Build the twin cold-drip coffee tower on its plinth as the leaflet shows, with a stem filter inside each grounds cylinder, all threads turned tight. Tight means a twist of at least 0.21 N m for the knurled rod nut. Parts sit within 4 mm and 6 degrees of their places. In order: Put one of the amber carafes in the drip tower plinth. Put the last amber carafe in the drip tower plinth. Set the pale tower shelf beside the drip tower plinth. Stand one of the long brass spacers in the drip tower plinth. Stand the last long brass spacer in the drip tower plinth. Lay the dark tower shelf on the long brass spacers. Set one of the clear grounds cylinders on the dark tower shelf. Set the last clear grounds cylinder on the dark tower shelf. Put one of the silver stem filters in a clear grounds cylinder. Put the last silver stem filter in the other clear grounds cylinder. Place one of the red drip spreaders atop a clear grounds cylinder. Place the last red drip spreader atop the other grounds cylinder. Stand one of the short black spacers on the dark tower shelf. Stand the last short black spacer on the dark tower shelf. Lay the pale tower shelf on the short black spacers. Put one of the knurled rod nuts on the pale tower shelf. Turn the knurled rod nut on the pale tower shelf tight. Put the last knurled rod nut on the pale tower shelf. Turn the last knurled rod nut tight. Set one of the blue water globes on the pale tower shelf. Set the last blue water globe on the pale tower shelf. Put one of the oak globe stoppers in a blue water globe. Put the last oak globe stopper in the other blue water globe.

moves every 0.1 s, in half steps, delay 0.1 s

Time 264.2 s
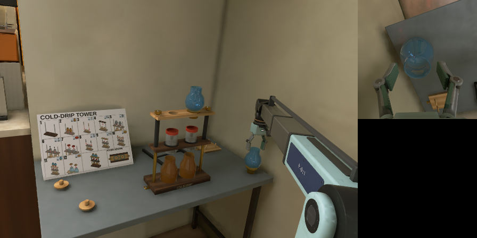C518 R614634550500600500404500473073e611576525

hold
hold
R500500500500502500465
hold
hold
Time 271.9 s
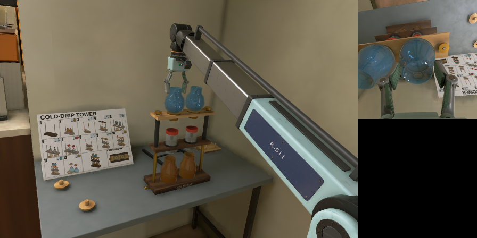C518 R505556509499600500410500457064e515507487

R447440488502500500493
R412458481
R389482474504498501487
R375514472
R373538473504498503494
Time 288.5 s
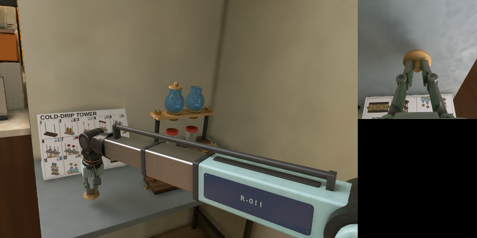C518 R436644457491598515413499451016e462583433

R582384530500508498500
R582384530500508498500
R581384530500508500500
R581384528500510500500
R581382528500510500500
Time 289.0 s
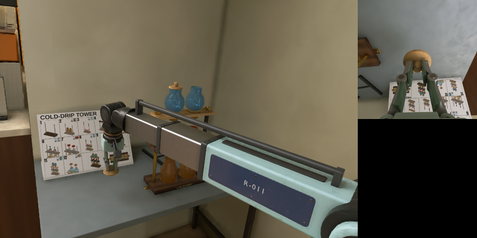C518 R451622462492598516410500456016e474566436

R581382528500510500500
R581382528500508498500
R579382528500508498500
R579380530500508498500
R577380529500508500500
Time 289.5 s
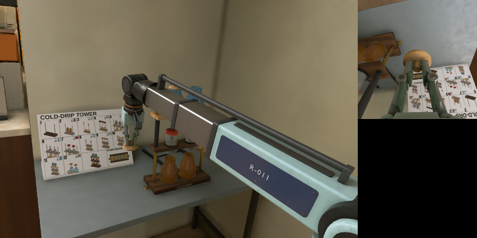C518 R468597468493598516408500462016e489545441

R576380531500508500500
R576382533500508500500
R576382535500508498500
R577384538
R577384542500506498500
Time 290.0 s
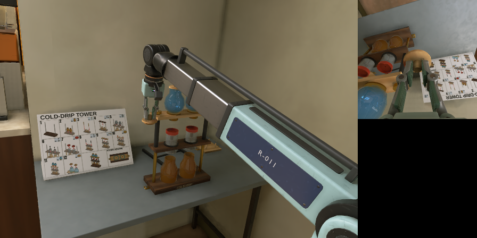C518 R484572475494598517406500467016e502523446

R578388546
R579390552500502500500
R580396562
R583404571
R583420585
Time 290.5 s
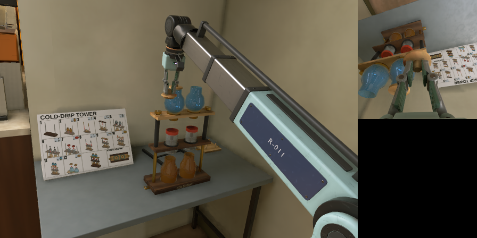C518 R502546486494598517405500469016e518499458

R583438595
R581462609
R578486617
R568512613
R558528603
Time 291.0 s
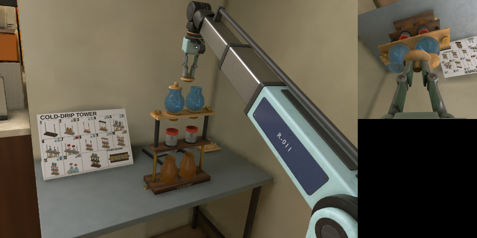C518 R519536507494598516405499469016e532491479

R545538581
R531540561
R519528537
hold
hold
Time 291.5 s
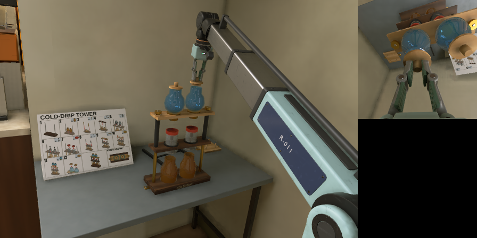C518 R527543522494598517405500469016e537497491

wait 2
R498502500
R498506500
R498510500
R498512500
R498512500
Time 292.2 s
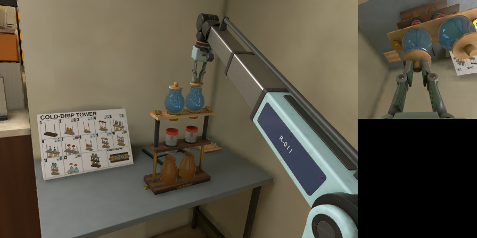C518 R527544522495598517405500469016e537498491

R500512500
R500512500
R500512500
R500512500
hold
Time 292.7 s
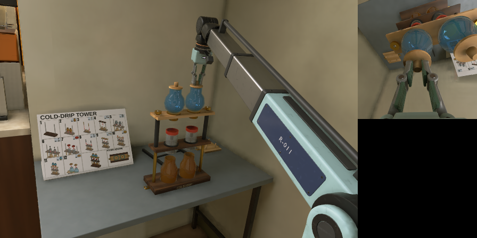C518 R527547522494598517405500469016e537500491

hold
hold
hold
R500502500500500500513
hold
hold
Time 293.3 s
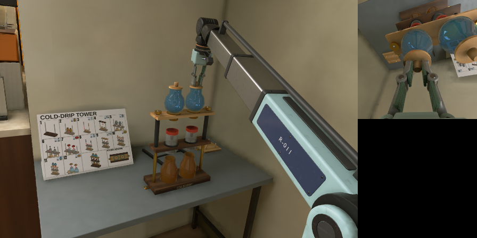C518 R527548522494598517405500469030e537501490

hold
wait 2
R500478500
R501456496500500500503
R508440475
R515440450500500500526
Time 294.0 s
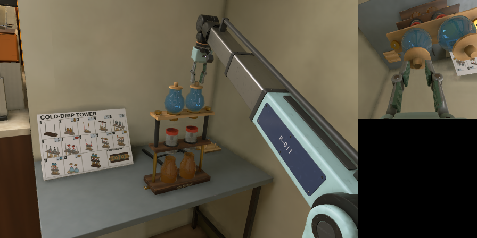C518 R527543522494598517405500469030e537498490

R529460415
R536482392500500500531
R539500384
R536508390498500500514
R530508407
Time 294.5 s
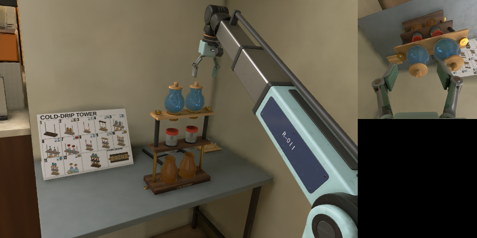C518 R534538501494598517405500469081e544493470

R523506427
R513502455
R507500479
hold
hold
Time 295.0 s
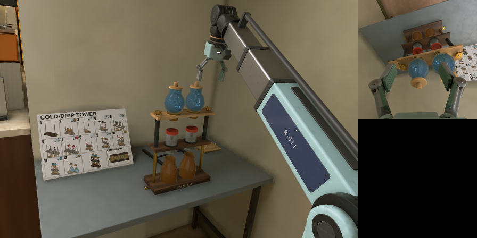C518 R537538491494598516405500469080e547494461

hold
hold
hold
hold
hold
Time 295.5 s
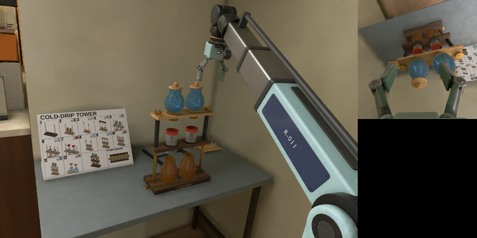C518 R537538491494599516405500469080e547494461

hold
hold
hold
hold
hold
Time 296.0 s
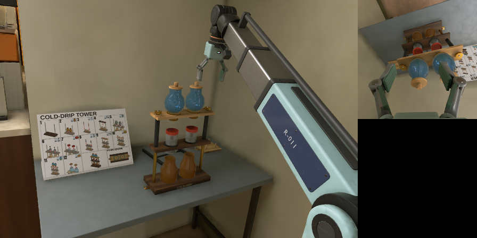C518 R537538491494599516405500469080e547494461

done
